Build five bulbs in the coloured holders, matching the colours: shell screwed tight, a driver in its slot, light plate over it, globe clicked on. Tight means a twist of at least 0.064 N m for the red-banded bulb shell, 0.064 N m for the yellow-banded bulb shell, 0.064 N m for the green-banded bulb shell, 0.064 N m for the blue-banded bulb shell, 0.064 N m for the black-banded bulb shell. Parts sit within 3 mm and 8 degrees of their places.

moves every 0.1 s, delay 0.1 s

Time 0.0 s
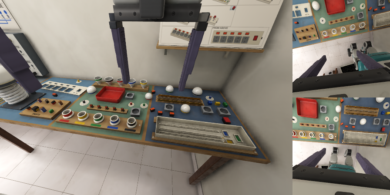C539 R503532303500600500597500477128e565498275 L425527296500600500597500477128e377492247 E513539

hold
E490502
E467507
E442512
E429515
E439513
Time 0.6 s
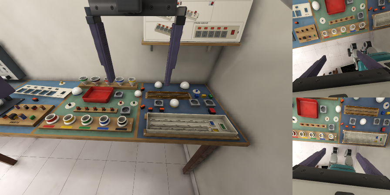C541 R492531303500600500600500493128e557497285 L416527284500600500600500493128e376491228 E504541

hold
hold
hold
hold
hold
hold
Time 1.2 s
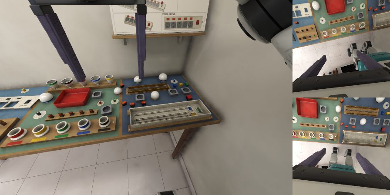C543 R479531302500600500600500510128e546496295 L407526269500600500600500510128e378490208 E494543

hold
R500499500 L500499500
R500495500e500495500 L500495500e500495500
R500488500e500488500 L500488500e500488500
R500482500e500482500 L500482500e500482500
R500477500e499479499 L500477500e501479500
R500476500e499478498 L500476500e502478500
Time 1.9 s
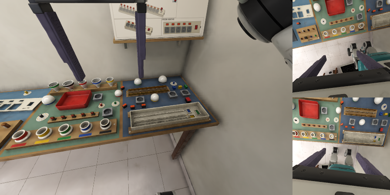C543 R479529302500600500600500510128e546496295 L407525269500600500600500510128e378489208 E494543

R500479500e500480499 L500479500e501480500
R500481500e500481500 L500481500e500481500
R500481500e500481500 L500481500e500481500
R500482500e500481500 L500482500e500481500
R500481500e500481500 L500481500e500481500
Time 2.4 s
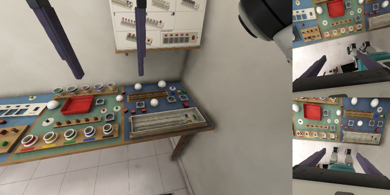C543 R479529301500600500600500510128e545496294 L407524269500600500600500510128e378490208 E494543

R500480500e500481500 L500481500e500481500
R500481500e500481500 L500481500e500481500
R500482500e500481500 L500481500e500481500
R500482500e500482501 L500482500e499482500
R500481500e500481501 L500482500e499481500
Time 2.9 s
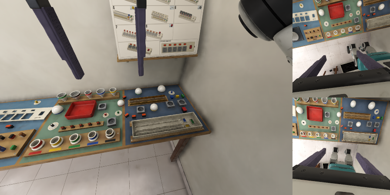C543 R479529301500600500600500510128e545496294 L407524269500600500600500510128e378489208 E494543

R500481500e500480500 L500481500e500480500
R500482500e501481500 L500482500e499481500
R500487500e502484502 L500487500e497484500
R500494500 L500494500
hold
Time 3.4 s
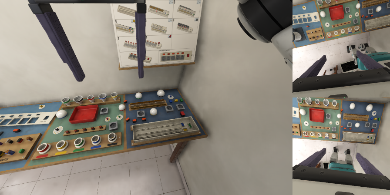C543 R479531301500600500600500510128e546496295 L407526269500600500600500510128e377490208 E494543

hold
R500499500
hold
hold
B500500502
B500500508
